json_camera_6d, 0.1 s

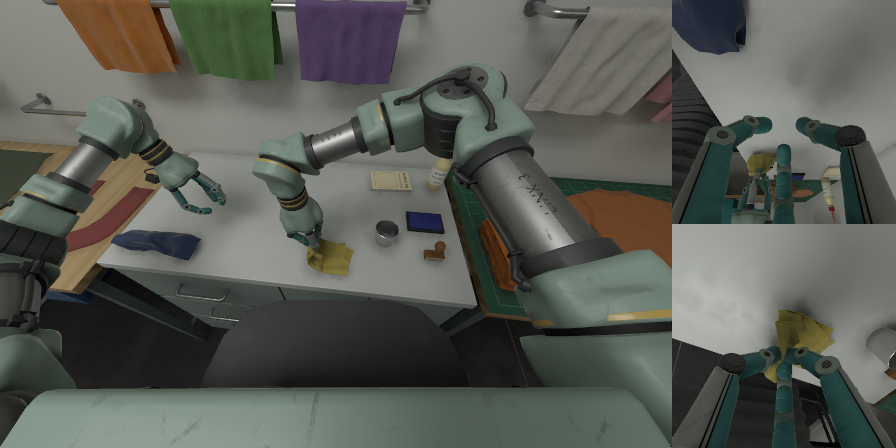R -60 46 571, 16 62 77, 98 -3 -18, 0, tips 0 -11 147, 6 4 146, -5 4 146. L -333 -59 610, 38 60 71, -37 -60 71, 32, tips 0 24 147, 21 -12 147, -21 -12 147. Base. Head 0 52. Camera 973, 0 -62 -79
{"right": {"position": [-0.060, 0.046, 0.571], "rotation": [0.092, -0.783, 0.615, 0.983, -0.027, -0.181], "gripper": 0.000, "thumb": [0.000, -0.011, 0.147], "index": [0.006, 0.004, 0.146], "middle": [-0.005, 0.004, 0.146]}, "left": {"position": [-0.333, -0.059, 0.610], "rotation": [-0.848, 0.530, 0.002, -0.373, -0.599, 0.709], "gripper": 0.032, "thumb": [0.000, 0.024, 0.147], "index": [0.021, -0.012, 0.147], "middle": [-0.021, -0.012, 0.147]}, "base": [0.000, 0.000, 0.000], "head": [-0.002, 0.902]}

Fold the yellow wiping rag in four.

{"right": {"position": [-0.064, 0.048, 0.574], "rotation": [0.092, -0.781, 0.617, 0.987, -0.012, -0.162], "gripper": 0.011, "thumb": [0.000, 0.006, 0.137], "index": [-0.014, -0.009, 0.131], "middle": [0.015, -0.009, 0.131]}, "left": {"position": [-0.333, -0.059, 0.610], "rotation": [-0.847, 0.531, 0.000, -0.375, -0.598, 0.708], "gripper": 0.032, "thumb": [0.000, 0.024, 0.147], "index": [0.021, -0.012, 0.147], "middle": [-0.021, -0.012, 0.147]}, "base": [0.000, 0.000, 0.000], "head": [-0.003, 0.902]}
